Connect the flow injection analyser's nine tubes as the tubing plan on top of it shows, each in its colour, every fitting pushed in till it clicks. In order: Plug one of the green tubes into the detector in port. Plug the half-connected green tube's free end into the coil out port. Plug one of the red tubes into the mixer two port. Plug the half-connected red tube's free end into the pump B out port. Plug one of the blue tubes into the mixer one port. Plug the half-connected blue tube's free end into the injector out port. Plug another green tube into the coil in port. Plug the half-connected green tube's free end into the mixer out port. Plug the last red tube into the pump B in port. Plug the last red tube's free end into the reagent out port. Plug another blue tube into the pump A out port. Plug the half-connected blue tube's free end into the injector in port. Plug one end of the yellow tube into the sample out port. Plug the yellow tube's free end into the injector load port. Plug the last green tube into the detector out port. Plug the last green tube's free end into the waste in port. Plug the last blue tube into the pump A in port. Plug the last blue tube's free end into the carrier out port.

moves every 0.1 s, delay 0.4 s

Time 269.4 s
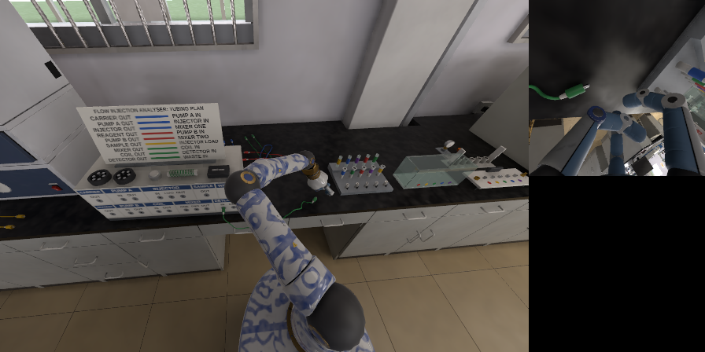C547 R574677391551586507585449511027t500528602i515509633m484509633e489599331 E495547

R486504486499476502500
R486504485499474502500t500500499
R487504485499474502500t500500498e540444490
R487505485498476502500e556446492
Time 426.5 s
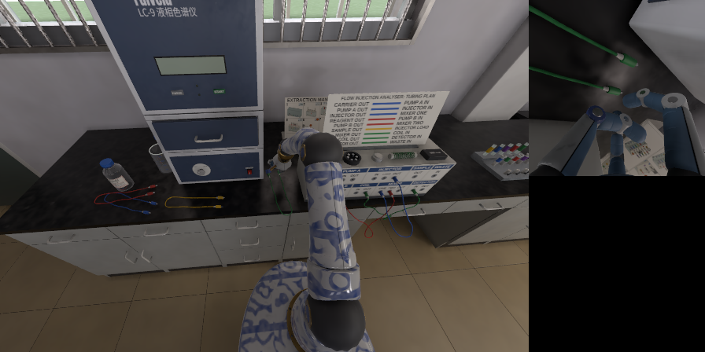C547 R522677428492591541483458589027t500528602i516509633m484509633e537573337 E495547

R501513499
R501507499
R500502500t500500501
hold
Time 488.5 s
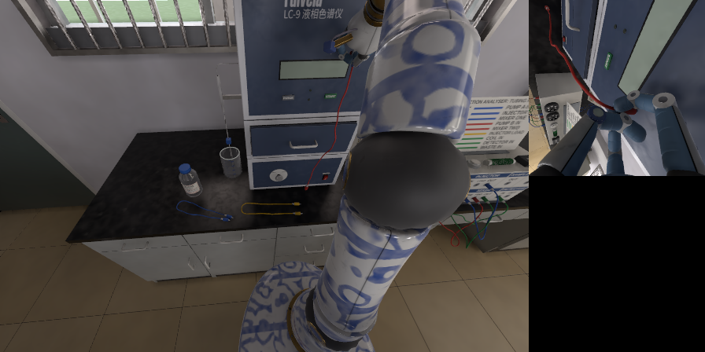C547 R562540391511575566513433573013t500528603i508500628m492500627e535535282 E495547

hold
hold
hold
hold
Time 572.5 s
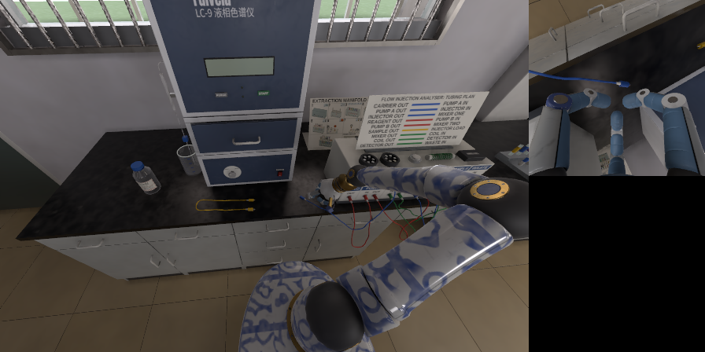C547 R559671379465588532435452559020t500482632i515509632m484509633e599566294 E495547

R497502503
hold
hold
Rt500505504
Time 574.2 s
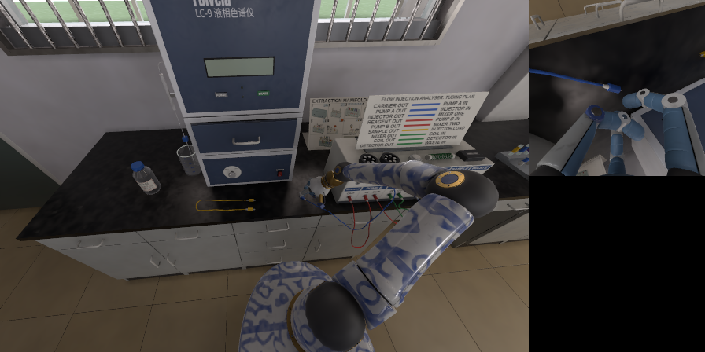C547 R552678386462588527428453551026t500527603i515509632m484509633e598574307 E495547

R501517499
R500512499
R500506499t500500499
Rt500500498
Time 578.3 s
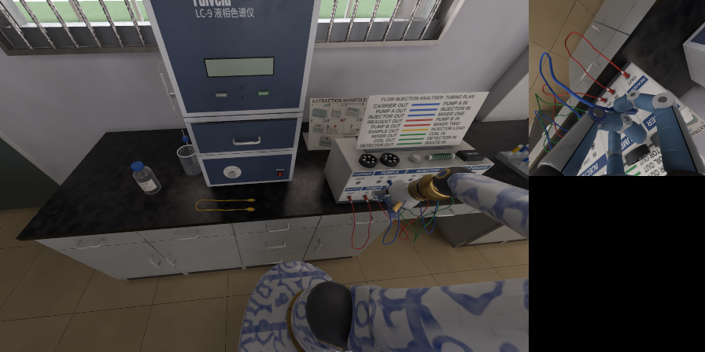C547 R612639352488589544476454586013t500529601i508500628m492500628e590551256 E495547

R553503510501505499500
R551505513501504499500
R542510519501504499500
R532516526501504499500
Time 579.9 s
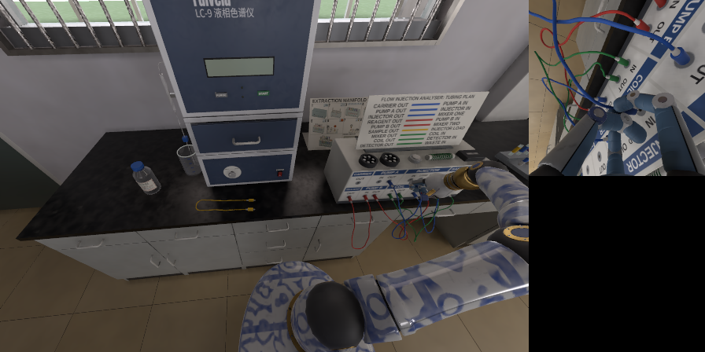C547 R660653372497589546496453588013t500528602i508500628m492500628e613580280 E495547

hold
hold
hold
hold
hold
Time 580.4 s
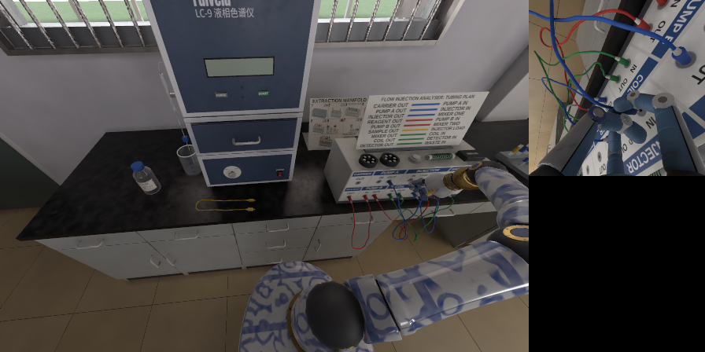C547 R660653373498588547496453588013t500529601i508500628m492500628e613580280 E495547

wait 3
R499501503
R499502506
R500502508
R501501507
R501501506
R501501506
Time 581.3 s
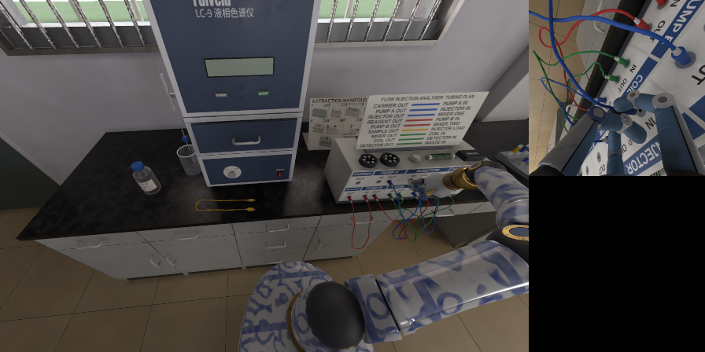C547 R660653373498588547496453588013t500529601i508500628m492500628e613580280 E495547

R501501505
R500500505
R499498505
R498496505
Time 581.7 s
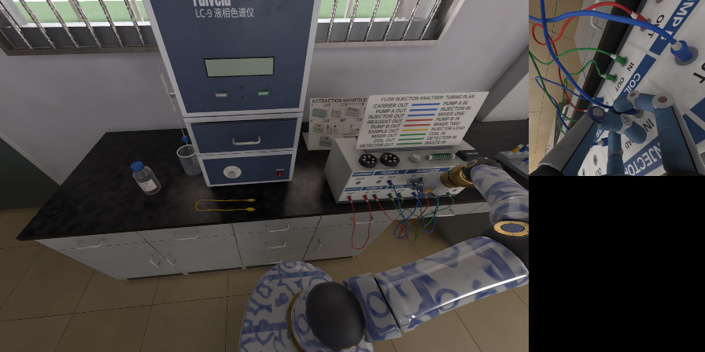C547 R660654376498589546496454588013t500528602i508500628m492500628e613582283 E495547

R498496505
R498498506e497497504
R498499505501500500500e498498504
hold
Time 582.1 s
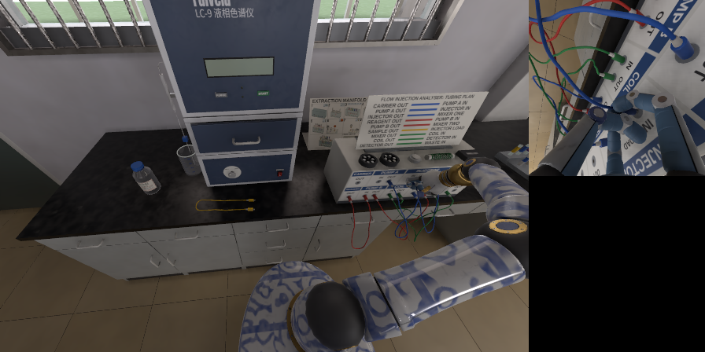C547 R660654378498589546496454588013t500529601i508499627m492499627e613583285 E495547

hold
R499499504
hold
hold
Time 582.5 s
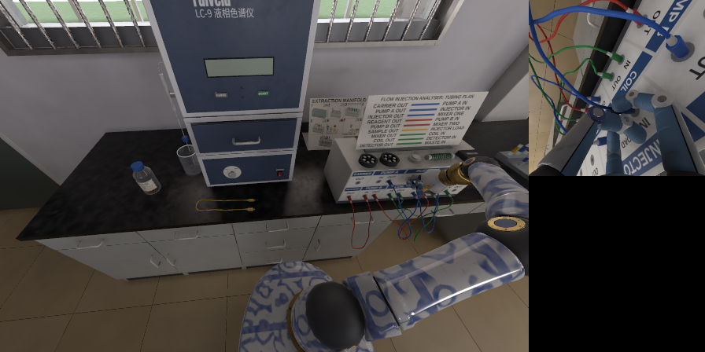C547 R660654378498588547496453588014t500529601i508498626m492498626e613582286 E495547

R498499507
R497499511
R496500513e502506507
R496500514e502508506
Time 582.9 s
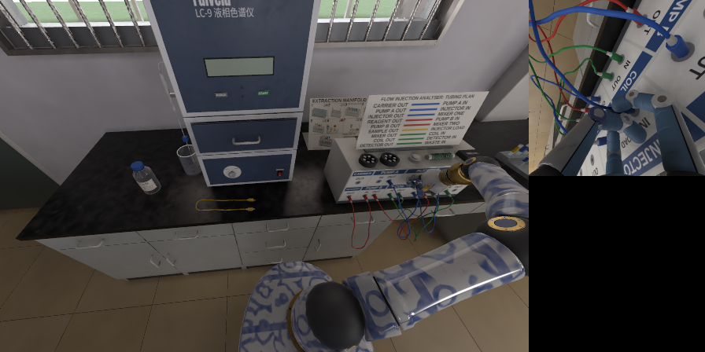C547 R660654378498588547496453588014t500528602i508498626m492498626e612582286 E495547

R497500513t500500501e501506507
R497500511
hold
hold
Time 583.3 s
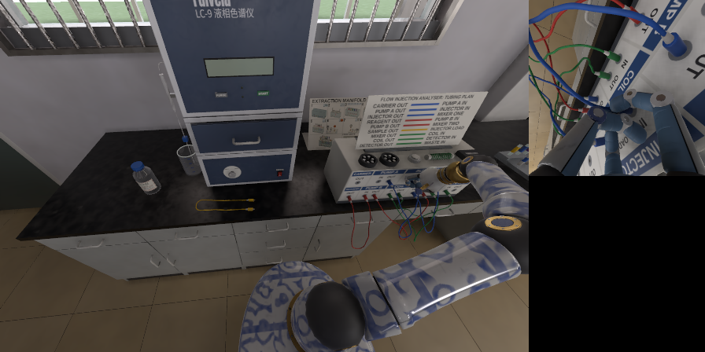C547 R659654380498588547496453588016t500529601i508495624m492495624e613583287 E495547

R498500504
R500500499
R501500496
R500500495
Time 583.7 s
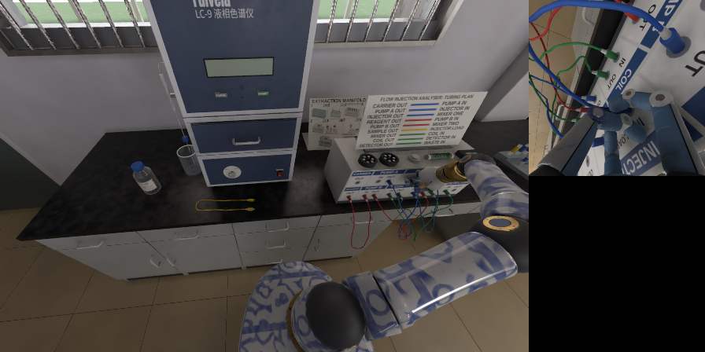C547 R659654382498588547496453588017t500528602i507493623m491494624e613584288 E495547

R499500496
hold
hold
hold
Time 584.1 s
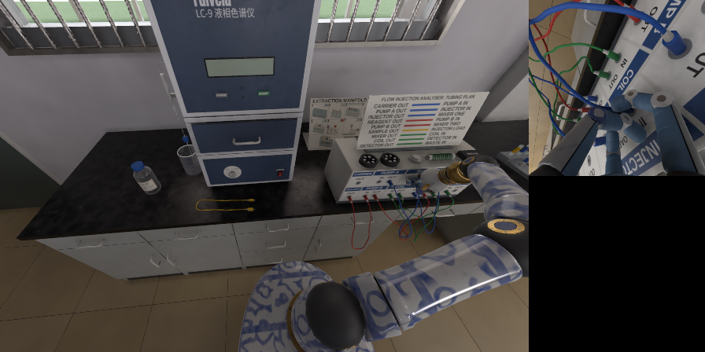C547 R660654379498588547496453588014t500529602i508497626m492498626e613584286 E495547

hold
Ri508504508m492504508
Ri514510510m486510510
Rt500500499i513513510m487513510
Rt500499498i510509507m491510507
Ri498501504m503501504
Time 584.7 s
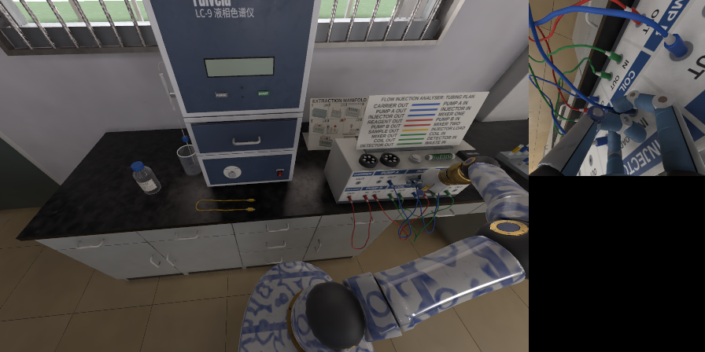C547 R660654379498588547496453588013t500529602i507499627m492500627e613584285 E495547

Ri493496502m507496502
Ri492496502m508495502
Rt500501501i496498503m504498503
Rt500501502i499500504m501500504
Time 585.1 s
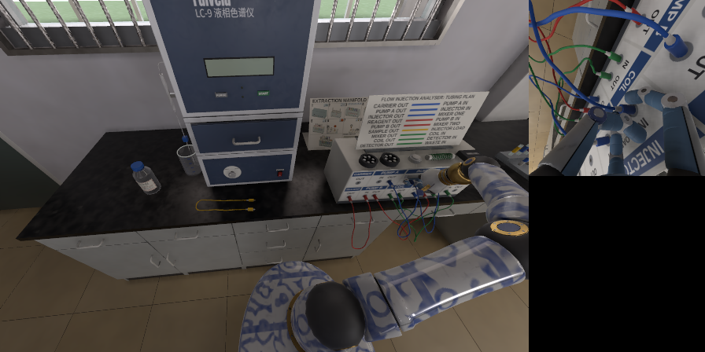C547 R660654378498588547496453588032t500528602i519510637m480510637e613584284 E495547

Ri502502504m498501504
Ri502502503m498501503
hold
R500499500
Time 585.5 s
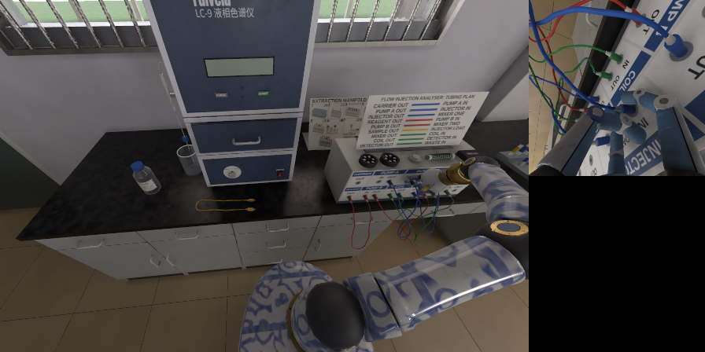C547 R660654378498588547496453588024t500528600i514508641m485508642e613584284 E495547

R500493499
R500486497
R500482494
R501481492
R501480491
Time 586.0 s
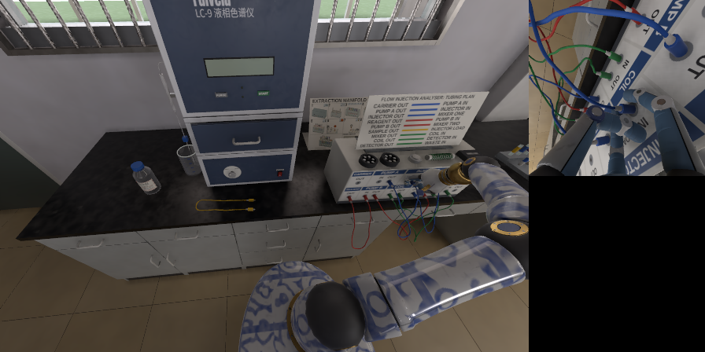C547 R660653378498588547496453588028t500529602i516510646m483509647e613583284 E495547

R500479490
R500487493
hold
hold
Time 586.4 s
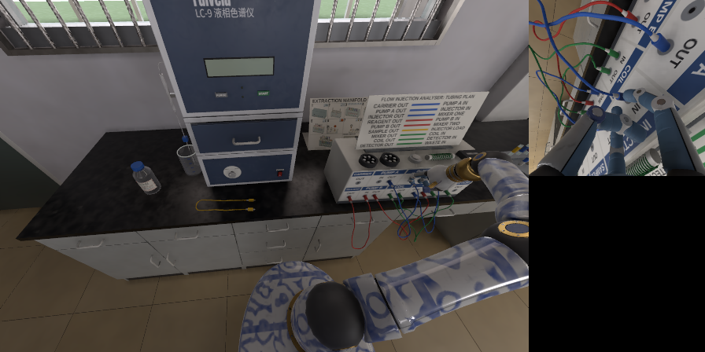C547 R660647376498588547496453588028t500528602i516510646m483509647e612580282 E495547

hold
R492495493499502500500t500488515i486492486m514492486
R482490486499503500500t500467529i491494486m509495486
R472484478499505500500t500465525i500499489m501500489
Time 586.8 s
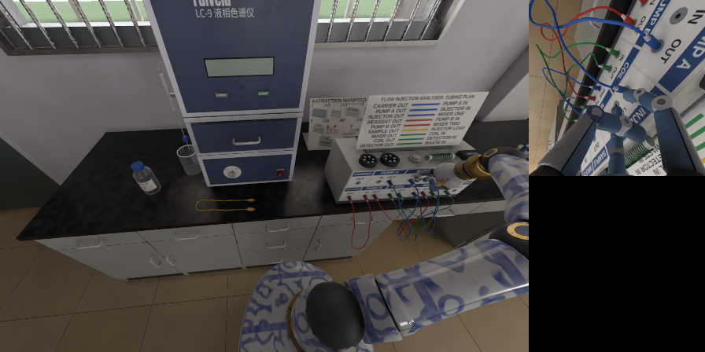C547 R660641373498588547496453588028t500529602i516510646m483509647e611577280 E495547

R466482474499507500500t500471514i509505496m491505496
R459482477499510500500t500479510m494506498e464456475
R452483482500513501500t500487505e454454483
R446486489500516501500t500494501
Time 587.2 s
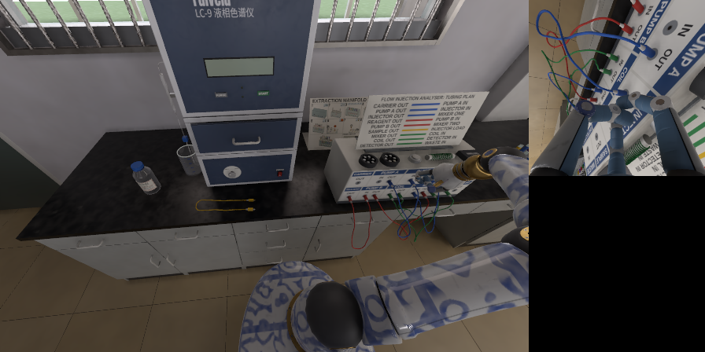C547 R657639371499588547498453588005t500515618i507504636m493504636e609573276 E495547

R444488493501518500500
R443489496501520500500
R442489497501520500500
R443489498501519500500
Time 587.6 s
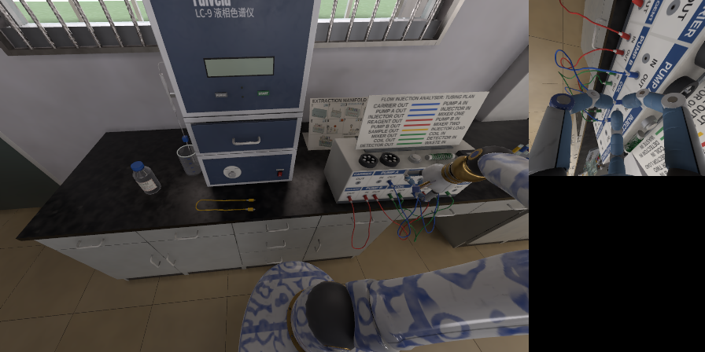C547 R638631361508588546513453587018t500484633i515509632m485509632e594554266 E495547

R443489497501520500500
R444489498501520500500e401495524
R444489499501520500500
R443488499501519500500
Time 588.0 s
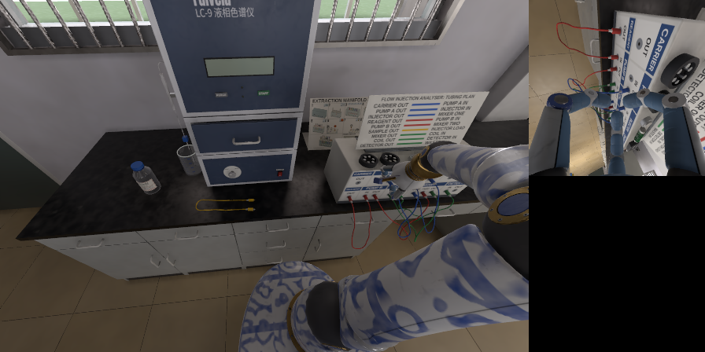C547 R613626359522587543537451579020t500482633i516509632m485509632e566538268 E495547

R443489498501519500500
R443493500501518500500
R445500502501517501500
R446510505500514501500
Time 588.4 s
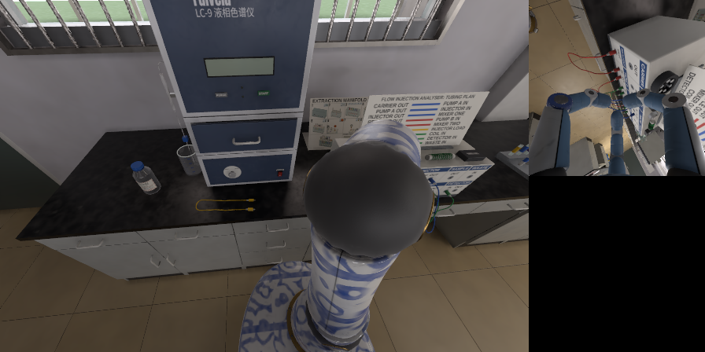C547 R590621357535586536558449563020t500482633i516509632m485509632e525535276 E495547

R447517507500512501500
R448522508500511502500
R448524508500510502500
R448524508499510502500
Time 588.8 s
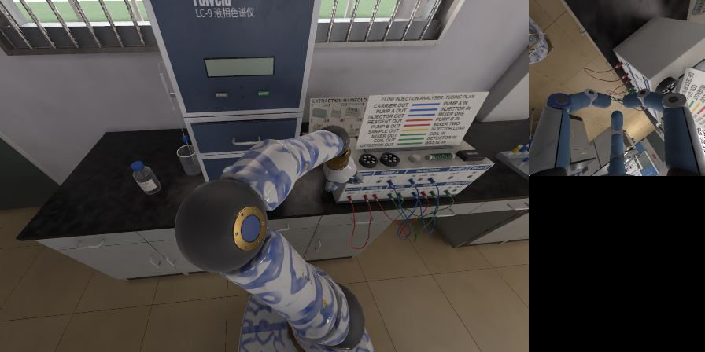C547 R567620357544585527573448545020t500482633i516509632m485509632e493548277 E495547

R447524508499510502500
R448524508500510502500
R448524508500510502500
R448524508500510502500
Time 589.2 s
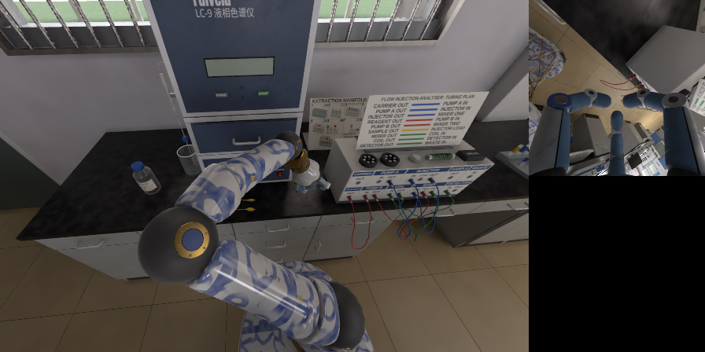C547 R545630359548586519579448532020t500482633i516509632m485509632e476563278 E495547

R447525509500510502500
R449525508499509502500
R452524508499509502500
R460523508500507502500
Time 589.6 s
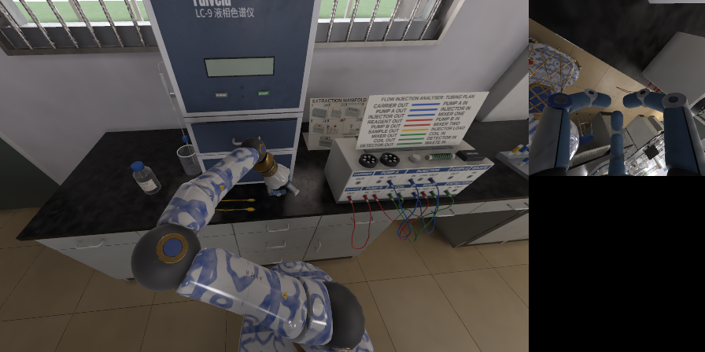C547 R523641362550586511584449519020t500482633i516509632m485509632e466576278 E495547

R467522508500505502500
R474522507500503501500e496519509
R477524508500503501500e496522509
R478526508500502500500e498519512
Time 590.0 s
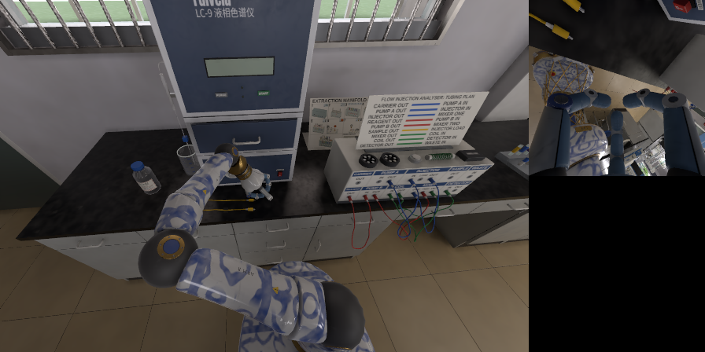C547 R505650365550586504586450508020t500482633i516509632m485509632e461588282 E495547

R479526509500502500500e499519511
R480526508500502500500
R480526508501502500500
R482524508501502500500
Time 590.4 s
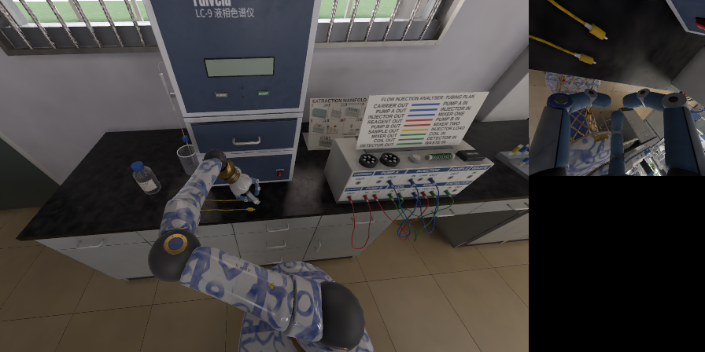C547 R492662368550586501586450502020t500482633i516509632m485509632e460597286 E495547

R485520507500502500500
R491513504
hold
hold
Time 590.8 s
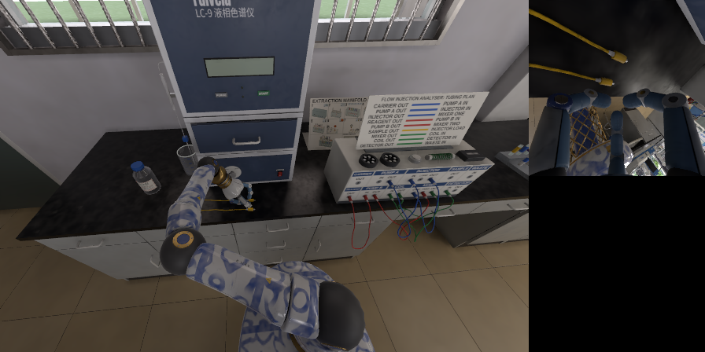C547 R484673371552586499586448499020t500482633i516509632m485509632e459606291 E495547

hold
hold
hold
Rt500510507
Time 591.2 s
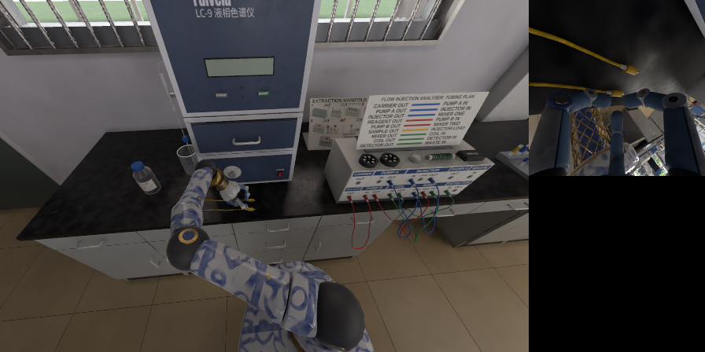C547 R480678373552586498586448497020t500482633i516509632m485509632e460610295 E495547

Rt500515501
Rt500522490
Rt500523484
Rt500521482
Rt500519480
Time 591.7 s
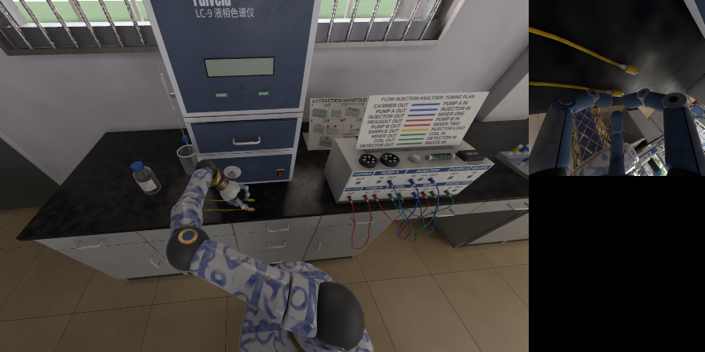C547 R480678373551586498586448497016t500488637i516509632m485509632e460610295 E495547

Rt500515481
hold
Rt500504494
hold
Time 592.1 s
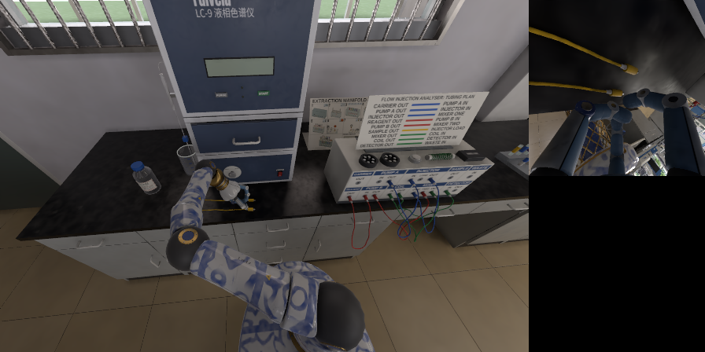C547 R480678373551586498586448497019t500516618i516509632m485509632e460610295 E495547

hold
R500507497500498500500
R501515494500495500500
R501519494500495500500
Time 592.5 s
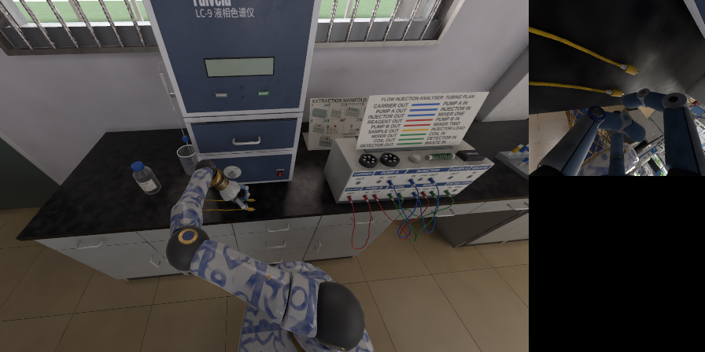C547 R480678373551586498586448497026t500528603i516509632m485509632e460610295 E495547

R501520496500497500500
R501517498
R501512499t500500498
R500506499
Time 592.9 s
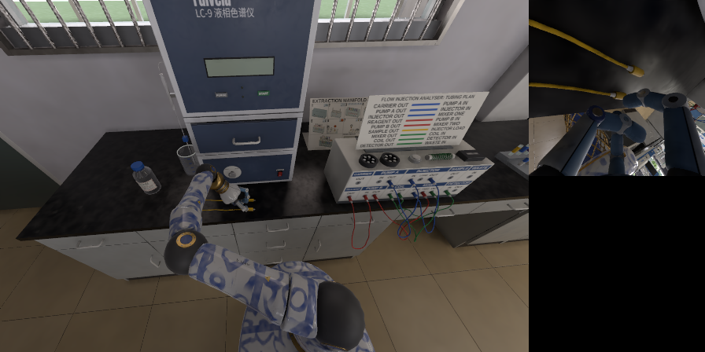C547 R481682371552586501586448501027t500528602i516509632m485509632e459611293 E495547

R500502500
hold
Rt500500501
hold
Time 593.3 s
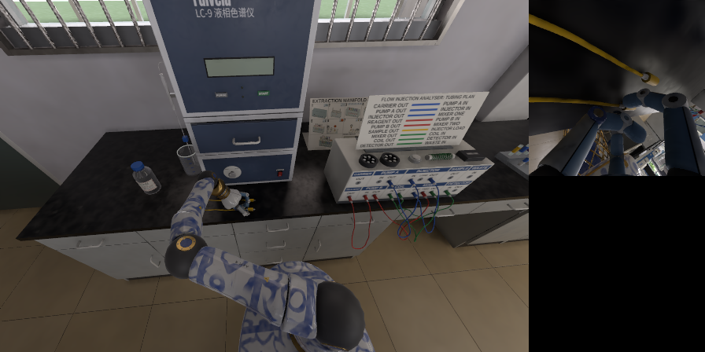C547 R481688370552586501586448503027t500528601i516509632m485509632e459614292 E495547

Rt500500502
Ri492495502m508495502
Ri490495500m510494499
Ri486492488m514492488
Rt500500499i486492488m513491488
Rt500500498i486494487m514493487
Ri485497487m515497487
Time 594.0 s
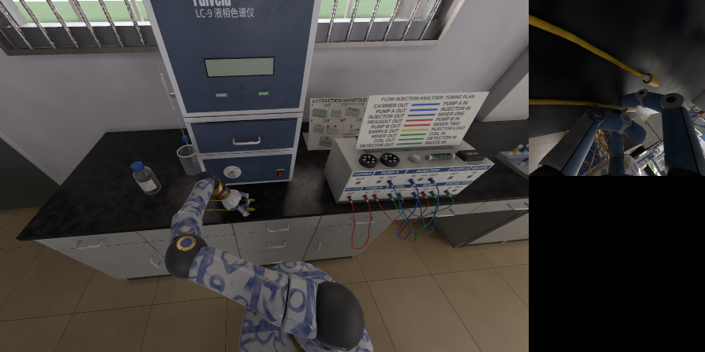C547 R481689370552586501586448503022t500528603i512507634m488507634e459614292 E495547

Ri484500487m516500487
hold
Rt500500501
Rt500500502m515500489
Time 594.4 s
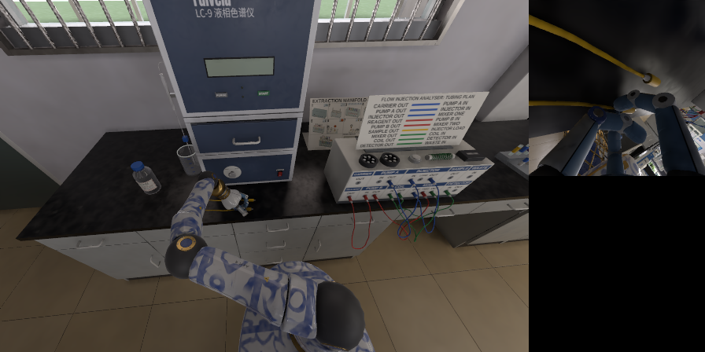C547 R481689370551586501586448503014t500528601i508499628m492499628e459614292 E495547

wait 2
R500487499e499497496
R500474498500499500500
R499465497500496500500
R497460497500492501500
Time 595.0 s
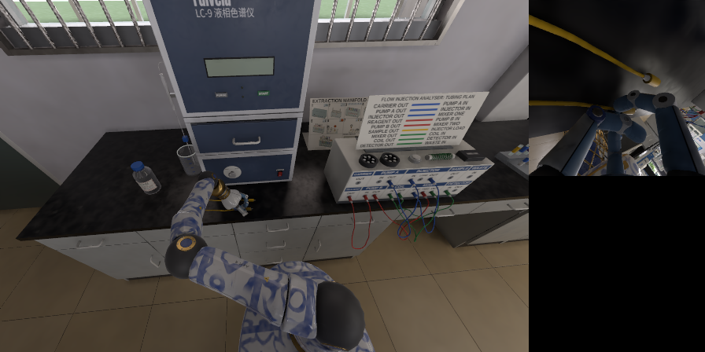C547 R481689370551586501586448503013t500528602i508500627m492500627e459614292 E495547

R495452498500487501500
R494443498499483501500e502465479
R493440498499480501500e504463478
R492439499499479502500e508461478
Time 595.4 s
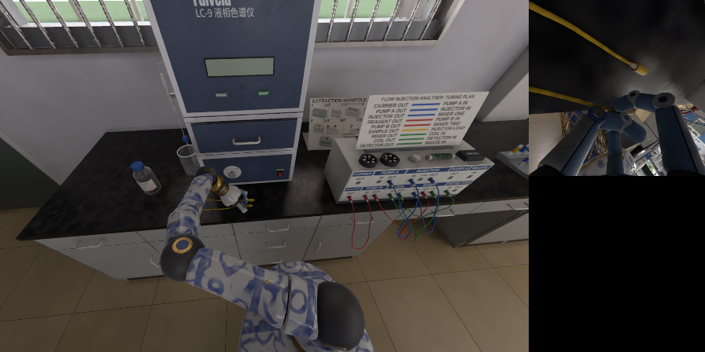C547 R481679370551586503586449505013t500528603i508500627m492500627e458609289 E495547

R492440500500479501500
R493442501500478500500
R492445502501477498500
R492448504503477497500
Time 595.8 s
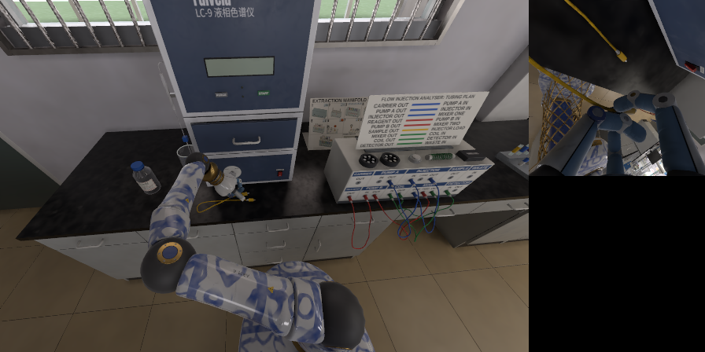C547 R478657369547587514583451526013t500528603i508500627m492500627e459594280 E495547

R491449506504477497500e513475483
R492450506504477497500e515476485
R492450506504476497500e518474486
R492450506504476497500e521474488
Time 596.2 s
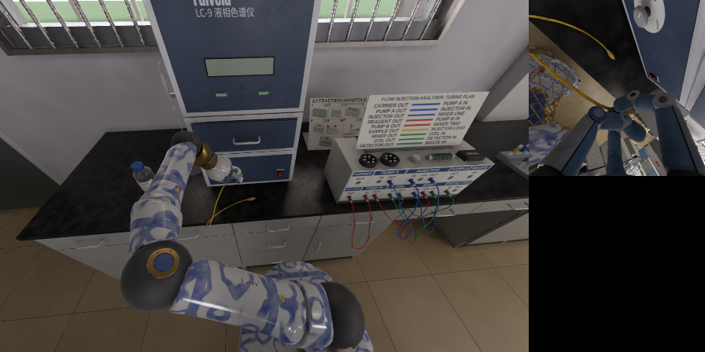C547 R474632370539587529571452551013t500528603i508500627m492500627e464578272 E495547

R492450506504476497500
R492451506504477497500
R493454506505478498500
R492460506505480498500
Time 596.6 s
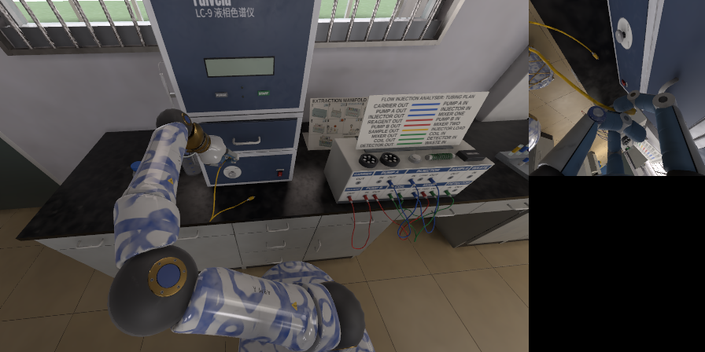C547 R471613372531584544551446567013t500528603i508500627m492500627e472567265 E495547

R492464506505482499500
R491467506505484500500
R491468505505485500500
R491469505505485500500
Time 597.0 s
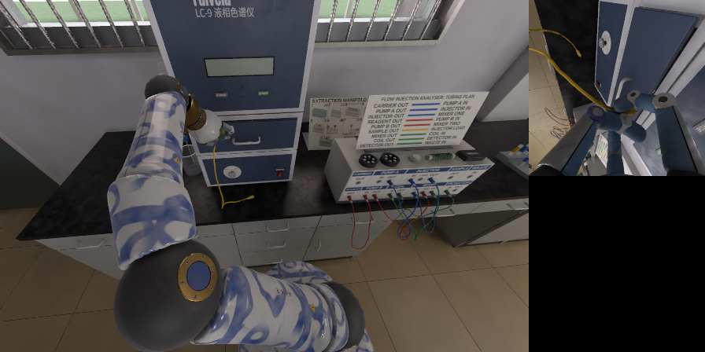C547 R467591375516580558523440577013t500528603i508500627m492500627e482555263 E495547

R491469506505484501500e518488504
R492469506505484501500
R491470505505485501500
R489470502506486501500
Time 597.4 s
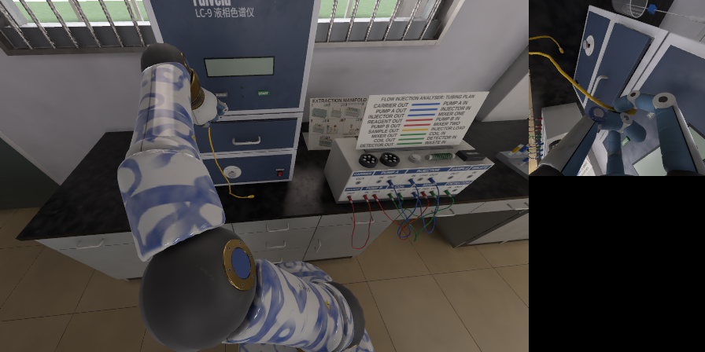C547 R463576378501576565502435576013t500528603i508500627m492500627e491548263 E495547

R488471498505486502500
R487471493505487502500
R486473489504488502500
R483473484504489502500
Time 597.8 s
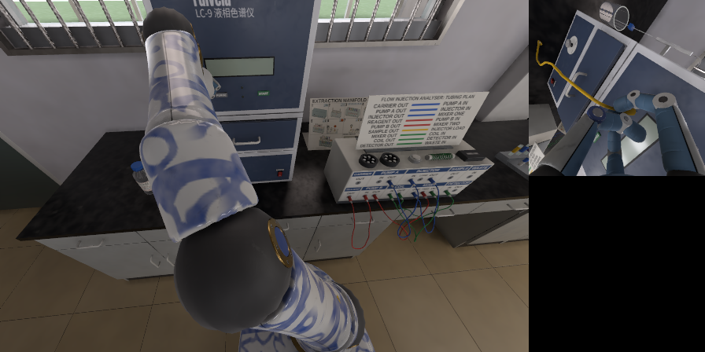C547 R459562380485571569485429569013t500528603i508500627m492500627e499543266 E495547

R482473482504489502500
R483474482504489502500
R483475481503489503500
R482476480503490503500
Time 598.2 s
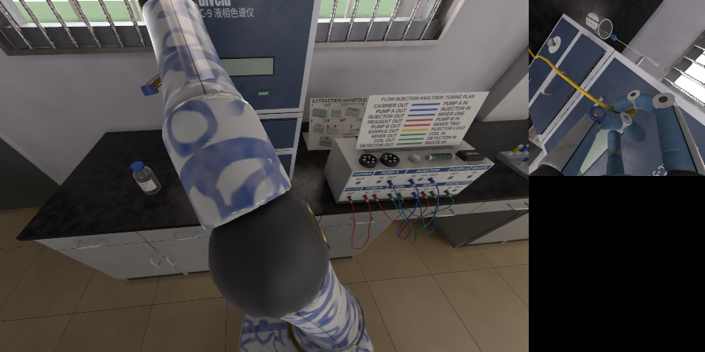C547 R452548378468565569473424559013t500528603i508500627m492500627e505540267 E495547

R481478476503491503500
R480480473503492502500e503499493
R478480469503492502500e502499491
R477482468503493503500e503499491
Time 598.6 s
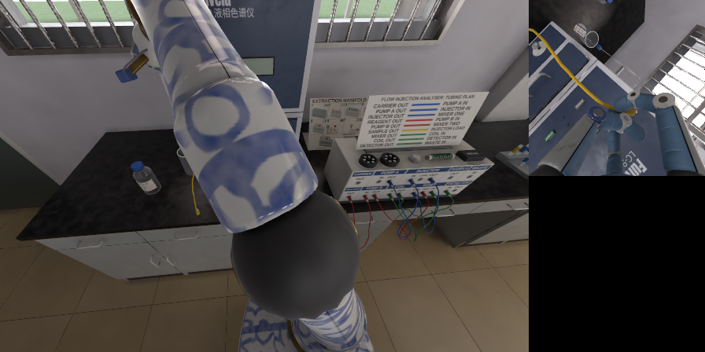C547 R445537370455560567467420550013t500528603i508500627m492500627e510538267 E495547

R478483467503493503500e503499491
R479483468503493503500
R478483468502493503500
R479484469502493502500
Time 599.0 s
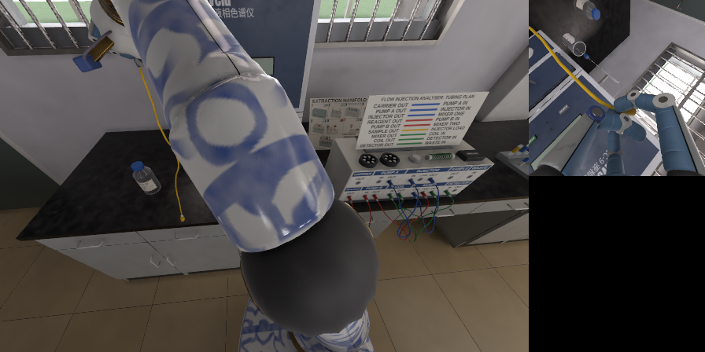C547 R436528358446555563464416542013t500528603i508500627m492500627e512538265 E495547

R483486474502494502500
R487489480502495502500
R493494489
hold
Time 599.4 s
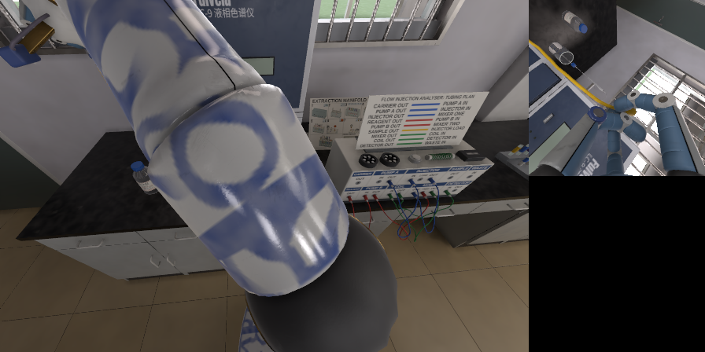C547 R427521346438550560464414535013t500528603i508500627m492500627e512538261 E495547

hold
hold
hold
hold
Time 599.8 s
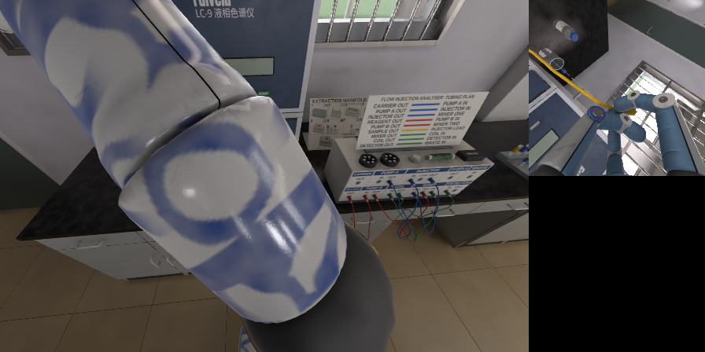C547 R420516335432547557464412530013t500528603i508500627m492500627e511538260 E495547

hold
hold
hold
hold
